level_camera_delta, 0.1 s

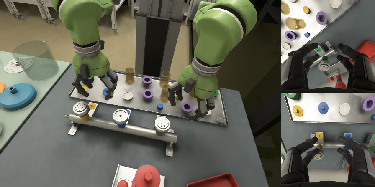R -122 374 325, 0 100 -1, 99 0 -14, 53, tips 19 -34 146, 18 34 146, -18 34 147, -18 -34 147. L 156 373 270, -1 100 -1, 65 -1 -76, 52, tips 18 34 146, 18 -34 147, -18 -34 146, -18 34 146. Base. Camera 518, 3 76 65, 100 -4 0

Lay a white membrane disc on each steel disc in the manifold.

R532512532501497499499t500500500i500500500m500500500r500500500 L548513528501497499501t501500500i500499500m500499500r500500500 B500500500
